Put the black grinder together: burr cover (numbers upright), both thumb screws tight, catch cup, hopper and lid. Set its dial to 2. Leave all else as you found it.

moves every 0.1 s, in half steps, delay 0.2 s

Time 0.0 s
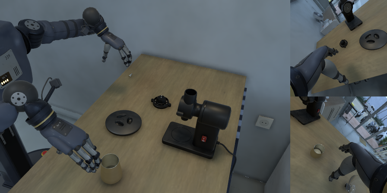C538 R455631352500600500596500470096t515488623i521606624m504606625r487607622l472604602e369616320 L467633488500600500404500529096t515512623i521394624m504394625r488393622l472396602e424622565

hold
R500496500 L500496500
R500484500e500484500 L500484500e500484500
R500468500e500466500 L500468500e500466500
R498454501e500456500 L498454501e502458499
R498450501e503458501 L498450501e505460496
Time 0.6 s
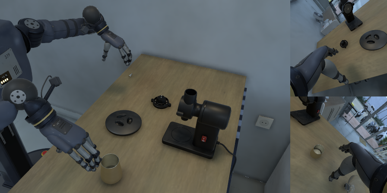C538 R455628352500600500596500470096t515488623i521606624m504606625r487607622l472604602e369615320 L468631488500600500404500529096t515512623i521394624m504394625r488393622l472396602e425620564

R500456500e503460501 L500454500e503462497
R502460499e500460500 L502460499e500460500
R500462500e500460500 L500462500e498460501
R498458501e500458500 L498458501e498456501
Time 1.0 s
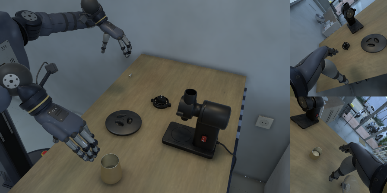C538 R455618352500600500596500470096t515488623i521606624m504606625r487607622l472604602e370606320 L467621488500600500404500529096t515512623i521394624m504394625r488393622l472396602e425611564

R498456501e500456500 L498456501e498454501
R500458500e500456500 L500458500e499456503
R500470500e497462499 L500470500e495460504
R500484500e497478499 L500484500e495476504
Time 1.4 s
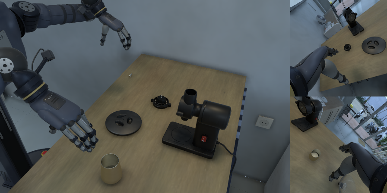C538 R454609352500600500596500470096t515488623i521606624m504606625r487607622l472604602e370596320 L467611488500600500404500529096t515512623i521394624m504394625r488393622l472396602e425602564

hold
L500500500
hold
hold
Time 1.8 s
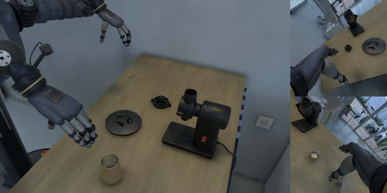C538 R454606352500600500596500470096t515488623i521606624m504606625r487607622l472604602e369591320 L467608488500600500404500529096t515512623i521394624m504394625r488393622l472396602e424596565

hold
B504500507
B513500523
R504502501 B523501539
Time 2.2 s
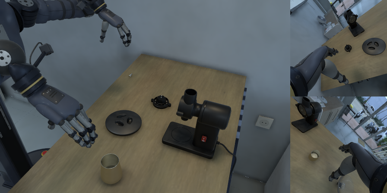C538 R455606352500600500596500471096t515488623i521606624m504606625r487607622l472604602e369591320 L467608488500600500404500529096t515512623i521394624m504394625r488393622l472396602e424597565

R511504503 L509504504 B526501545
B522501536
B511500519
R487494496 L489494496
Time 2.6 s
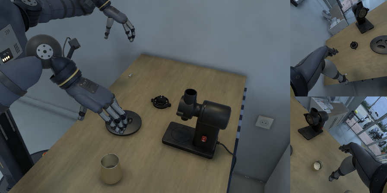C538 R475606364500600500598500481096t515488623i521606624m504606625r487607622l472604602e390591322 L473609500500600500402500519096t515512623i521394624m504394625r488393622l472396602e421597571

hold
hold
hold
hold
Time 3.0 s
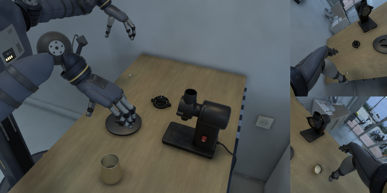C538 R476605366500600500599500483096t515488623i521606624m504606625r487607622l472604602e397591323 L471608502500600500401500517096t515512623i521394624m504394625r488393622l472396602e420597572

hold
hold
hold
hold
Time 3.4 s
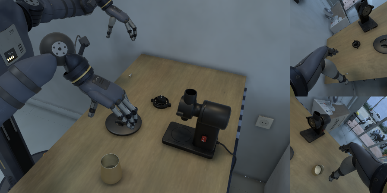C538 R478606366500600500599500483096t515488623i521606624m504606625r487607622l472604602e397591323 L473609502500600500401500517096t515512623i521394624m504394625r488393622l472396602e420597572

hold
hold
Li501500500r500516501l500505502
Li502500500m501500500r500543492l502529507
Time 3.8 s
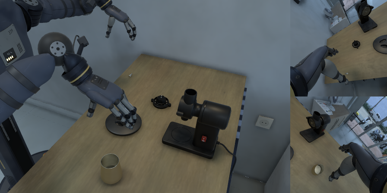C538 R478606366500600500599500483096t515488623i521606624m504606625r487607622l472604602e397591323 L473608502500600500401500517096t515512623i521394624m504394625r488393622l472396602e420597572

Li502500500m502500500r502562465l506558491
Lr503547448l507558463
Ll504532455
Ll501507468
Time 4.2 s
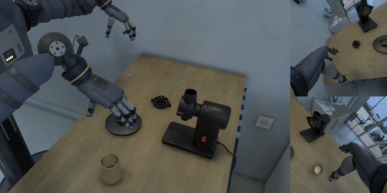C538 R477606366500600500599500483096t515488623i521606624m504606625r487607622l472604602e397591323 L472608502500600500401500517096t515512623i523395624m505394625r488451600l476444603e420597572

Ll500500490
L502502498t500498501i501504501m500502500r500499496l501499495
L522522484500512500500t500496501i500505501r500499496
L547548465500528500500t500483504i500511503m500509501r500500497l501500497
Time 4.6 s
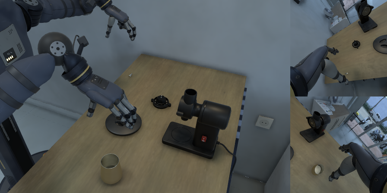C538 R477606366500600500599500483096t515488623i521606624m504606625r487607622l472604602e397591323 L473608502500600500401500517096t515512623i523395624m506394625r490460570l479462562e420597572

L561564453500536500500t500496501i500501500m500501500l500500499
L564568450500538500500t500501500m500501500
L565566452500538498500i500496499
L563564452500536498500
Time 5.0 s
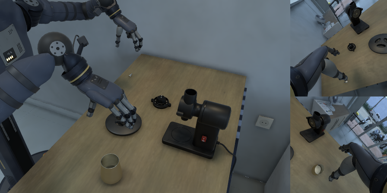C538 R478606366500600500599500483096t515488623i521606624m504606625r487607622l472604602e397591323 L483619494499600500407499536087t515503626i524402626m506399626r490460566l479461559e424602568

L563564452500536498500
L562566450500536498500
L564568450498538498500
L564566450498538498500
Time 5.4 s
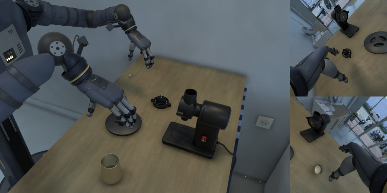C538 R477606366500600500599500483096t515488623i521606624m504606625r487607622l472604602e397591323 L496633484499600501420499561094t515507625i524399626m506398626r490460566l479461559e430610559

L563564452500536498500
L563564452500536498500
L565564452500538498500
L563562452500536498500
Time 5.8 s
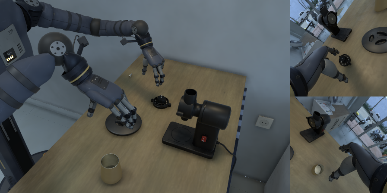C538 R478606366500600500599500483096t515488623i521606624m504606625r487607622l472604602e397591323 L510647473499600500440499580094t515507625i523399626m506398626r490460566l479461559e438616546

L543542466500524498500
hold
hold
L498498502
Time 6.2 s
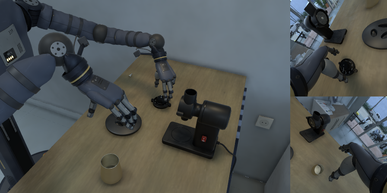C538 R478606366500600500599500483096t515488623i521606624m504606625r487607622l472604602e397591323 L521659465499600500459499591094t515507625i523399626m506398626r490460566l479461559e446617529

L500502500
L500524500
L500550500
L498556500498500498500
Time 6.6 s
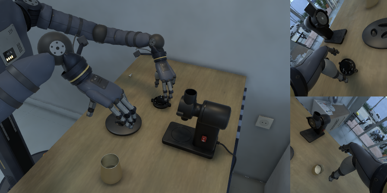C538 R477606366500600500599500483096t515488623i521606624m504606625r487607622l472604602e397591323 L521659465500600500459500591094t515507625i523399626m506398626r490460566l479461559e446617528

L498544500
L500536502
L500532500
L500522500
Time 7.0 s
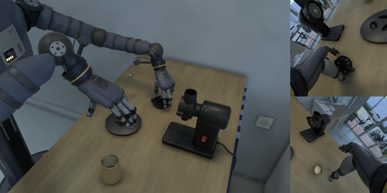C538 R478606366500600500599500483096t515488623i521606624m504606625r487607622l472604602e397591323 L521670465501600499459501591094t515507625i523399626m506398626r490460566l479461559e444621527

hold
hold
hold
hold
Lt500496500i500504500m500504500
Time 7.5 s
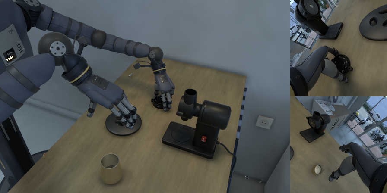C538 R478606366500600500599500483096t515488623i521606624m504606625r487607622l472604602e397591323 L521673465501600499459501591094t515507625i523399626m506398626r490460566l479461559e444623526

hold
Lt500496500i500504500m500504500
Lt500497500i500504500m500505500
Lt500496500
Li500503500m500505500
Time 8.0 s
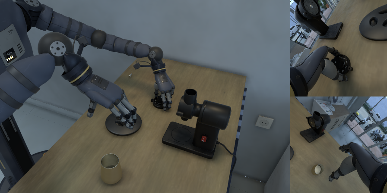C538 R478606366500600500599500483096t515488623i521606624m504606625r487607622l472604602e397591323 L521673465501600499459501591085t515503625i523404626m506402626r490460566l479461559e443623526

Lt500497500i500503500m500505500
Lt500497500i500503500m500505500
Lt500497500i500503500m501505500
Lt500502500i500503500m501500500
Li500499500
Lt500491500i500502500m500504499r500499499
Lt501478500i500508500m500510499r500500497l500500498
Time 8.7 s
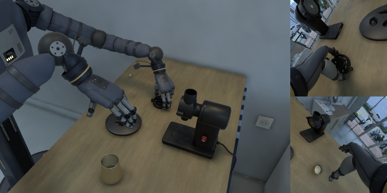C538 R478606366500600500599500483096t515488623i521606624m504606625r487607622l472604602e397591323 L521673465501600499459501591075t515499625i523410626m507410626r490460566l479461559e444623526

Lt501469498i499514500m499515498
Lm499515498r500500497l501500497
Lt501471497i499515500m500516498r500500497
Lr500500497l501499498
Lr500500497l500499498
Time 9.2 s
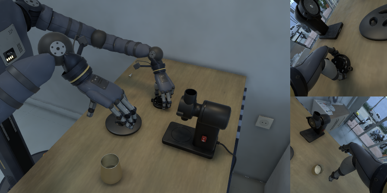C538 R478606366500600500599500483096t515488623i521606624m504606625r487607622l472604602e397591323 L521673465501600499459501591070t515496625i523411626m506411625r490460563l479461556e443623526

Lr500500497l500500498
L499484496502502498500l500500498
L498448490505506493500r499499498l500499498
L497422482507512484500e509472519
L495434472509520472500e507480515
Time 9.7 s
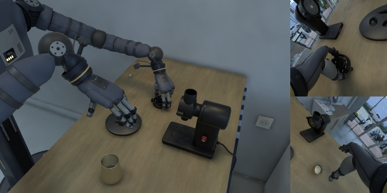C538 R478606366500600500599500483096t515488623i521606624m504606625r487607622l472604602e397591323 L521673465501600500459501591070t515496625i524411626m506411625r491460559l479460553e444623526

L493460463512526465500r500499499l500499499e503492506
L493474461514528465500e502496502
L495478460514530463500
L495478460514528463500r500499499l500500499
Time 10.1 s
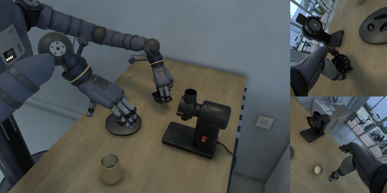C538 R477606366500600500599500483096t515488623i521606624m504606625r487607622l472604602e397591323 L521660460520598506472500596070t516496625i524411626m506411625r490459557l479459552e445619529

L493476461514528463500
L493476461514528463500
L495478462514528463500
L495478462514528463500
